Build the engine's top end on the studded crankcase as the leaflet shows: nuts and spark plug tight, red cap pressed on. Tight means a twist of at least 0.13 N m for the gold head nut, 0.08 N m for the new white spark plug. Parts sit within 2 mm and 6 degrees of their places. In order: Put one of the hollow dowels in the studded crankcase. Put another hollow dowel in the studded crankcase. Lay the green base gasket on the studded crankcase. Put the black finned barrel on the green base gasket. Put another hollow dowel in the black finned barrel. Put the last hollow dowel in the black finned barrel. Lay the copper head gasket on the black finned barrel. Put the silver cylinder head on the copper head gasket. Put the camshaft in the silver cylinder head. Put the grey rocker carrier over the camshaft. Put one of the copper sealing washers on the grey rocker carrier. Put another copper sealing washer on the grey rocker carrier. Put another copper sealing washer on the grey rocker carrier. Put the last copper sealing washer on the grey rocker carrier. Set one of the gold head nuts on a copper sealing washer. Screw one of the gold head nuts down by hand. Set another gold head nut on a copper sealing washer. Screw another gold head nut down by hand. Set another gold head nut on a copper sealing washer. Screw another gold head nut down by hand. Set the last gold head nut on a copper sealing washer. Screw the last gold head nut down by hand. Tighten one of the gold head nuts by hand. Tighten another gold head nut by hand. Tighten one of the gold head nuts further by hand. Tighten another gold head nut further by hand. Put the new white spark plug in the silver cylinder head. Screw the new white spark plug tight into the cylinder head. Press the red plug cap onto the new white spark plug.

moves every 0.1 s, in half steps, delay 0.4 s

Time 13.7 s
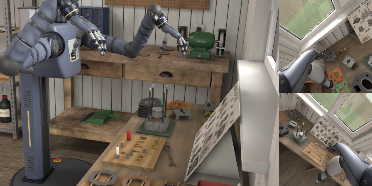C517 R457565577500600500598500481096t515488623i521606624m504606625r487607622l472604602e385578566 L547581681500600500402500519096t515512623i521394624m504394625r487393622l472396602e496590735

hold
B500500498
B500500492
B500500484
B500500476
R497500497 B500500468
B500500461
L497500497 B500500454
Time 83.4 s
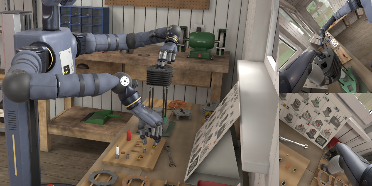C517 R517628515500600500597500475010t515529625i515565626m507543574r490540566l479539559e419576488 L532595633491594467523534591061t515492625i523417626m507415626r490457556l478458551e494578725

L499536501
L497544503
L497546500e494520503
L497546500e496520502
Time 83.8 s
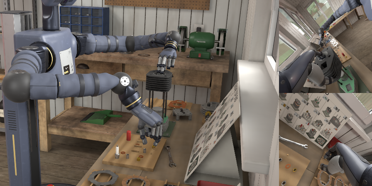C517 R517628515500600500597500475010t515529625i515565626m507543574r490540566l479539559e419576488 L532601633491594466523535591061t515492624i523417626m507415626r490457556l478458551e493581726

L496548502e496522502
L497548503e496522502
L499544501
L496544502
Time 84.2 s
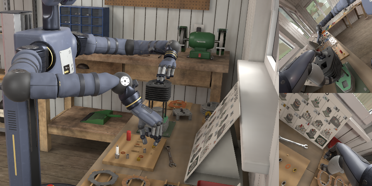C517 R517628515500600500597500475010t515529625i515565626m507543574r490540566l479539559e419576488 L532613633491594466523535591061t515493624i523417625m507416626r490457556l478458551e492586727

L496538502
L499530501
L499520501
L497512500
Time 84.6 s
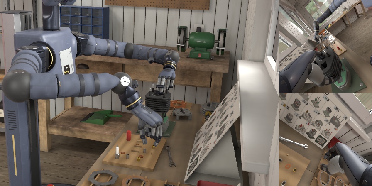C517 R517628515500600500597500475010t515529625i515565626m507543574r490540566l479539559e419576488 L532626633491594466523535591061t515493624i523417625m507416626r490457556l478458551e491591727

L497508500
L496506502
L499500501
hold
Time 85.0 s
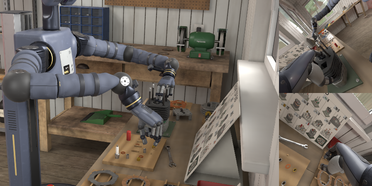C517 R517628515500600500597500475010t515529625i515565626m507543574r490540566l479539559e419576488 L532634633491594466523535591061t516493624i523417625m507416626r490457556l478458551e491595726

hold
L499492501496500502500
Lt503460492i501514499m497518496
hold
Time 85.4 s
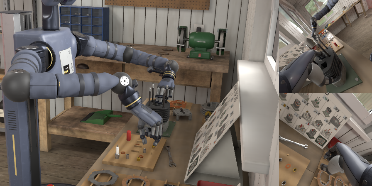C517 R517628515500600500597500475010t515529625i515565626m507543574r490540566l479539559e419576488 L532635633491593466523536591061t515492624i523417625m507415625r490457556l478458551e491596726

hold
L499490501
hold
hold
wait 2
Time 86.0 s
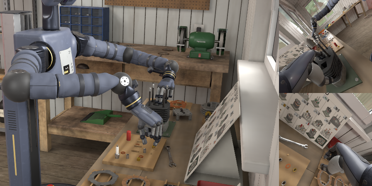C517 R517628515500600500597500475010t515529625i515565626m507543574r490540566l479539559e419576488 L532635633491593465523536590062t515492625i523416626m507415626r490457556l478458551e490596726

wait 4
L497498500500500500500t501477498i501508500m499510498
Lt500498500i500501500m500501500
Lt500501500i500498500m500499500
Lt500502500i500497500m500497500
Lt500502500i500496500m500496500
Lt500506500i500493500m500493500r500501502l500501501
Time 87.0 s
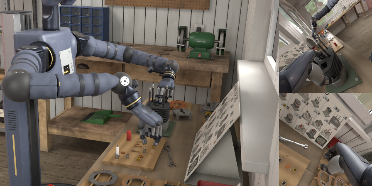C517 R517628515500600500597500475010t515529625i515565626m507543574r490540566l479539559e419576488 L532635633491594466523535591063t515493625i523416626m507415626r490457556l478458551e491595726

Lt500504500i501494500m500496500r500502504l500502504
Lt500501500i501497500m500499500r500501503l501503504
Lt500497500i501502500r500501506l501501505
hold
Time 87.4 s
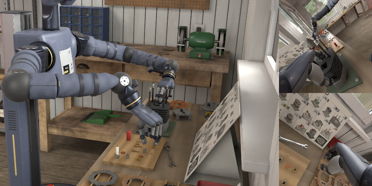C517 R517628515500600500597500475010t515529625i515565626m507543574r490540566l479539559e419576488 L532634633491593465523536591070t515497624i523412626m507412626r490457556l478458551e490596726

Lr500501505l500500503
Lt500499500
Lt500499500l500500502
Lr500500501
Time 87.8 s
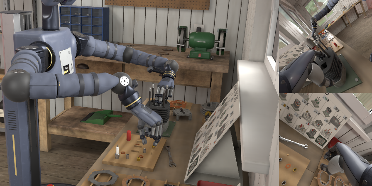C517 R517628515500600500597500475010t515529625i515565626m507543574r490540566l479539559e419576488 L532635633491593465523536590075t515499624i524409626m507409626r490459562l479461556e490596726

L500500500
L503502500501500499500
L503502500503500500500
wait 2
L499488501
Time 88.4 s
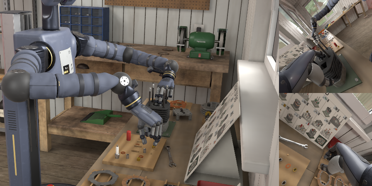C517 R517628515500600500597500475010t515529625i515565626m507543574r490540566l479539559e419576488 L532635633491593466523536591073t515497624i524410626m507409626r490460566l478461559e491596726

L499474501
L499462499
L499452499
L500436500
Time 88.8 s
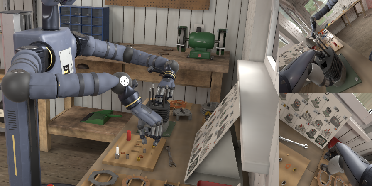C517 R517628515500600500597500475010t515529625i515565626m507543574r490540566l479539559e419576488 L532635633491594467523535591073t515497624i524410626m507409626r490460566l478461559e491595726

L500422500e506466503
L500416500e507462501
L500420500e507468498
L500438500e506476497
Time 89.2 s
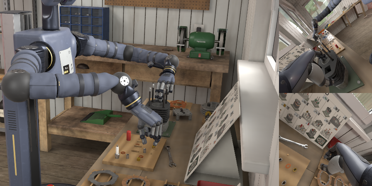C517 R517628515500600500597500475010t515529625i515565626m507543574r490540566l479539559e419576488 L532625633491594467523535591073t515497624i524410626m507409626r490460566l478461559e491591727

L500458500e506478497
L500478500e501492499
hold
hold
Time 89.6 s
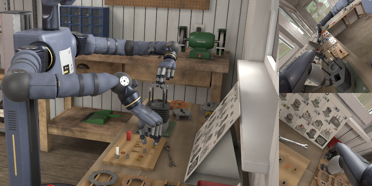C517 R517628515500600500597500475010t515529625i515565626m507543574r490540566l479539559e419576488 L532608633491594467523535591073t515497624i524410626m507409626r490460566l478461559e493584726

hold
hold
Lt500501500i499497500m499506498
Lt499506500i496492500m498523490
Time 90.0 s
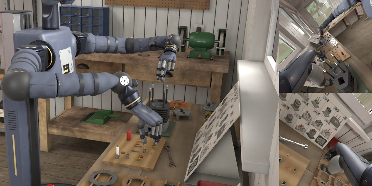C517 R517628515500600500597500475010t515529625i515565626m507543574r490540566l479539559e419575488 L532604633491594467523535591073t515497624i524410626m507409626r490460566l478461559e493583726

Lt500511500i494488499m499542469
Lt500513499i494488498m500539456
Lt500509498i495493498m502522464
Li497497499
Lm500502493
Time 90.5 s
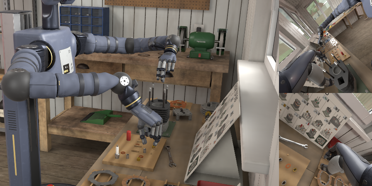C517 R517628515500600500597500475010t515529625i515565626m507543574r490540566l479539559e419575488 L532604633491594467523535591071t515501625i521404626m505425620r490460566l478461559e493583726

Lt500501500m500500495
hold
hold
L498484496t500495501i500501500
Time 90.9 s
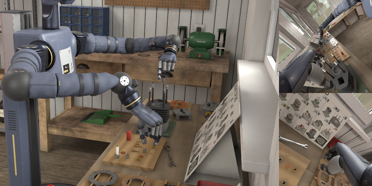C517 R517628515500600500597500475010t515529625i515565626m507543574r490540566l479539559e419575488 L532604633491594467523535591071t515512623i515394624m506456578r490460566l478461559e493583726

L498468487501498499500t500488502i500509502
L491462459504492498500i500511501
L484466431508488500500t500487500i500515501e522468469
L480478412511484499500t500490500i500512500e528462457
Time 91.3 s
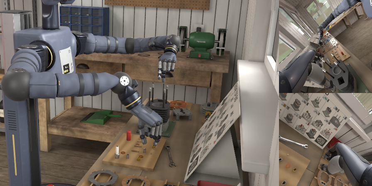C517 R517628515500600500597500475010t515529625i515565626m507543574r490540566l479539559e419575488 L532604633491594467523535591072t515512623i515395624m506456574r490460566l478461559e493583726

L478490405511482497500t500490499i500512500e527466452
L477514406511482497500t500488500i500512500e526476448
L478538411510484498500t500488500i500512500e525486442
L481552416508484500500t500489500i500512500e521488444
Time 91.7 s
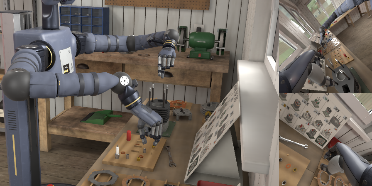C517 R517628515500600500597500475010t515529625i515565626m507543574r490540566l479539559e419576488 L530596622493595471517530594050t515497625i515409625m506456574r490460566l478461559e498576719

L483560420508484500500t500491500i500512500
L483562420510486501500t500491500i500505500
L483560420510486501500t500492500i500505500
L482562422508484500500t501494499i501509498m500500499
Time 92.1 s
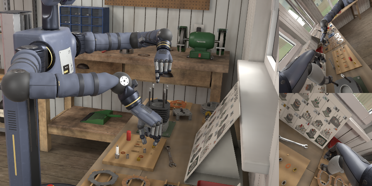C517 R517628515500600500597500475010t515529625i515565626m507543574r490540566l479539559e419576488 L525601601498598479505522598029t515484625i515424625m506456574r490460566l478461559e504572707

L482564422508484500500t500498500i500503500m500500501
L483564420508486500500t501492498i501508498m500500499e505498413
L483562420508486500500t501482495i502515495m500500497r500500497l501500498
L483562420510486498500t500501500i499498500m500500501r500500501l501500500
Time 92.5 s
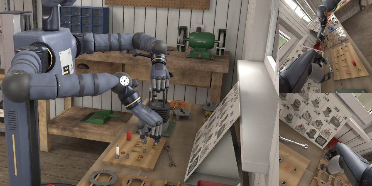C517 R517628515500600500597500475010t515529625i515565626m507543574r490540566l479539559e419576488 L522615584499599486494514599014t515474625i515433626m506456574r490460566l478461559e507572690

L482564422510486498500i498492502m500500502
L484560429508486500500m500500502
L487556437507488501500l500500501e479544427
L491548459503492500500e485554451
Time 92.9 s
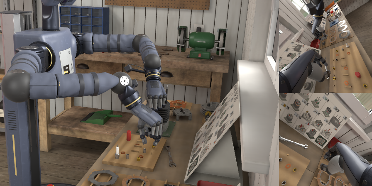C517 R517628515500600500597500475010t515529625i515565626m507543574r490540566l479539559e419576488 L518628566499600493483507598000t516462622i517446622m506456572r490460564l479461558e508573670

L496538483501496499500e490548481
L501520499e496532499
hold
L499502501
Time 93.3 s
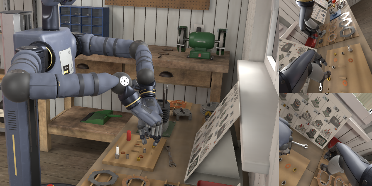C517 R517628515500600500597500475010t515529625i515565626m507543574r490540566l479539559e419576488 L514641551499600500475500597011t515472624i515435625m506456574r490460566l479461559e504581654

hold
hold
hold
L501508501
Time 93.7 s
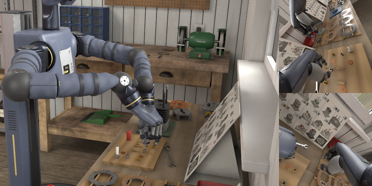C517 R517628515500600500597500475010t515529625i515565626m507543574r490540566l479539559e419576488 L514645551500600500473500596011t515472624i515435625m506456574r490460567l479461560e503585653

L501518501e497524500
L499524501e496532502
L501524501e496526502
L501520501e496522499
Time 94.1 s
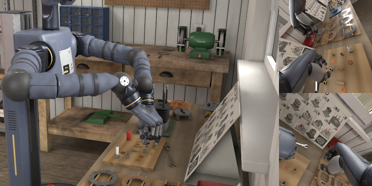C517 R517628515500600500597500475010t515529625i515565626m507543574r490540566l479539559e419576488 L514645550500600500473500596011t515472624i515435625m506456574r490460567l479461560e503586653

L500516500e494524500
L500508500e496518502
Le499506501
hold
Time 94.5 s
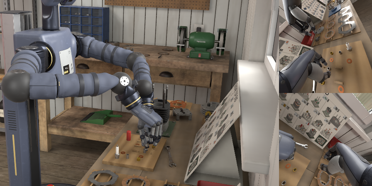C517 R517628515500600500597500475010t515529625i515565626m507543574r490540566l479539559e419576488 L514650551500600500473500596011t515472624i515435625m506456574r490460567l479461560e502592653

hold
Lt500496500i501504500
hold
Lt500496500i501504500
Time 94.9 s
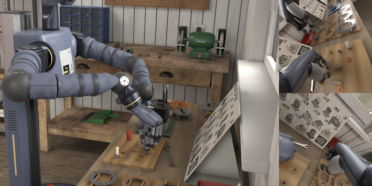C517 R517628515500600500597500475010t515529625i515565626m507543574r490540566l479539559e419576488 L514652551500600500473500596011t515472624i515435625m506456574r490460567l479461560e502594654

Lt500497500i500504500
Lt500497500i500504500
Lt500497500i500504500
Lt499497500i500504500
Lt499500500i500501500
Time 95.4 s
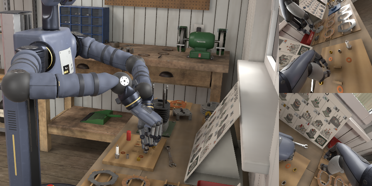C517 R517628515500600500597500475010t515529625i515565626m507543574r490540566l479539559e419576488 L514652551500600500473500596005t515468624i516439625m506456574r490460567l479461560e502594654

Lt500496499i501505498m500500498r500500498l500500498
Lm500500497r500500497
Lt501494499i501505499m500500497l500500497
Lm500500497r500500497
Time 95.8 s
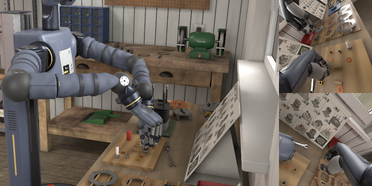C517 R517628515500600500597500475010t515529625i515565626m507543574r490540566l479539559e419576488 L514652551500600500473500596002t515466624i516442626m506456574r490460567l479461560e502594654

Lm500500497r500500497l500500498
Lm500500497l500499498
hold
Lm500500498r499499498
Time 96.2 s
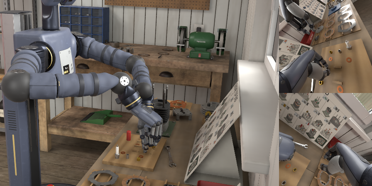C517 R517628515500600500597500475010t515529625i515565626m507543574r490540566l479539559e419576488 L514652551500600500473500596001t515466624i516443625m506456571r491460564l479461557e502594654

hold
L499494501
L500482503500498500500
L502468515500492500500
L505456539500482500500
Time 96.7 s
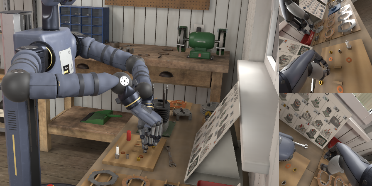C517 R517628515500600500597500475010t515529625i515565626m507543574r490540566l479539559e419576488 L514652551500600500473500596001t515465625i516443626m506456568r490459560l478460555e502594654

L507448561500472500500
L510438573500468500500
L508434577501466501500e518454564
L508434577501464501500
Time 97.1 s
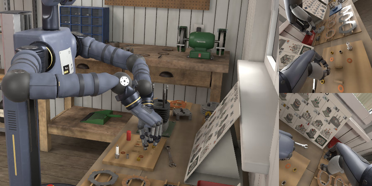C517 R517628515500600500597500475010t515529625i515565626m507543574r490540566l479539559e419576488 L515647553500600500469500595001t515465625i516443626m506456567r490459560l478460555e504591658

L508434577501462501500t502495498l501500499
L510432579501464501500
L510432579501464501500
L510434579501464501500
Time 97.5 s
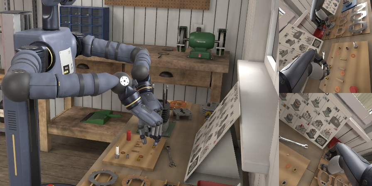C517 R517628515500600500597500475010t515529625i515565626m507543574r490540566l479539559e419576488 L516633569500600500446500584001t515465625i516443626m506456567r490459560l478460555e508582673

L510434579501464501500e494452551
L510434579501464501500e491450549
L508438577503464500500e491464546
L510448579503464500500e490472544
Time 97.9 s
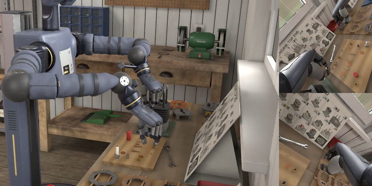C517 R517628515500600500597500475010t515529625i515565626m507543574r490540566l479539559e419576488 L518618587500600499425500566001t516465624i516443626m506456567r490459560l479460554e508574686

L510464579501464501500e487474545
L510480579501464501500
L510494576501464501500
L508504572501466501500
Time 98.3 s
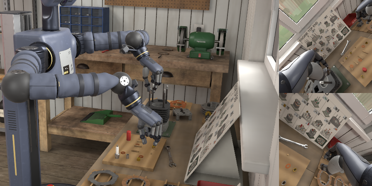C517 R517628515500600500597500475010t515529625i515565626m507543574r490540566l479539559e419576488 L521604604501600499410501543001t516465624i516443626m506456567r490459560l479460554e506566697

L506510559501472501500
L505512539501482501500
L503510521501490501500
hold
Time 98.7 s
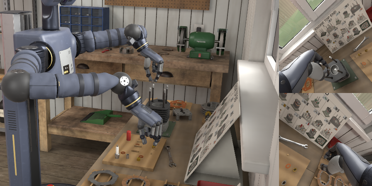C517 R517628515500600500597500475010t515529625i515565626m507543574r490540566l479539559e419576488 L523601621500600499401500516001t516465624i516443626m506456567r490459560l479460554e503564707

hold
L500500500
hold
L500502500501500496500
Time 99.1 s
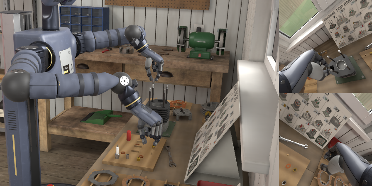C517 R517628515500600500597500475010t515529625i515565626m507543574r490540566l479539559e419576488 L523603629500600499400500504001t516465624i516443626m506456567r490459560l479460554e501565711

L497504500501500490500
L497508500499500489500
L497512500500500492500
L497514500500500494500
L500518500
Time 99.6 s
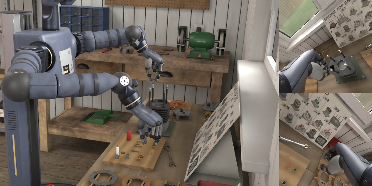C517 R517628515500600500597500475010t515529625i515565626m507543574r490540566l479539559e419576488 L523603629502600500400502504001t516465624i516443626m506456567r490459560l479460554e502565710

L500520500497500500500
L500522503493502502500e494510516
L502526504485502502500
L500526506475500504500
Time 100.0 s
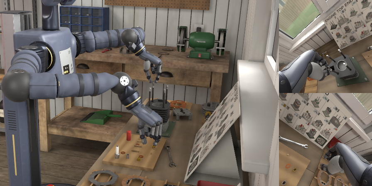C517 R517628515500600500597500475010t515529625i515565626m507543574r490540566l479539559e419576488 L523606629508600500400508504001t516465624i516443626m506456567r490459560l479460554e502567711

L500526506468502506500
L502528507464502508500
L502530507464502508500
L502530507465502506500
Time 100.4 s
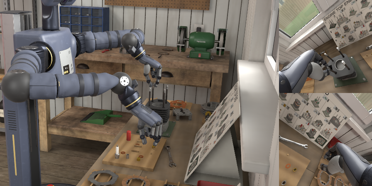C517 R517628515500600500597500475010t515529625i515565626m507543574r490540566l479539559e419576488 L523611629506599491400507504001t516465624i516444626m506456567r490459560l479460554e499572717

L500532506473502506500
L499532504485500505500
L500530500496500502500
L500526497506500500500e505504494
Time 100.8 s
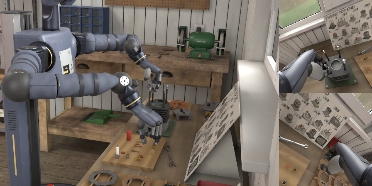C517 R517628515500600500597500475010t515529625i515565626m507543574r490540566l479539559e419576488 L523617630501594465400502504001t516465624i516444626m506456567r490459560l479460554e491581730

L500518497510500501500e512496487
L501510499510500501500
L500506500511502499500
L500502500513506498500
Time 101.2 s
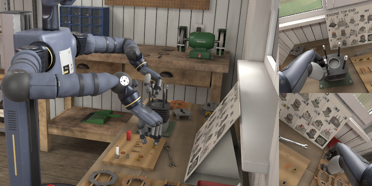C517 R517628515500600500597500475010t515529625i515565626m507543574r490540566l479539559e419576488 L523624630498590457400500505000t516465624i516443626m506456567r490459560l479460554e489585732

L500500500508508500500
L499500501500508500500
L499502501492508500500
L500504500487510502500t501496499i501505498
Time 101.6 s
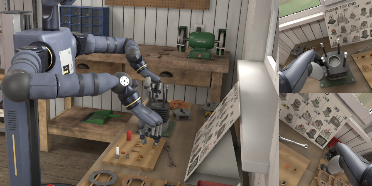C517 R517628515500600500597500475010t515529625i515565626m507543574r490540566l479539559e419576488 L523626630498593465400500506000t516465624i516443626m506456567r490459560l479460554e491584729

L501502499492510500500
L501502499500510500500
L501502499506508500500
L500502500508508500500
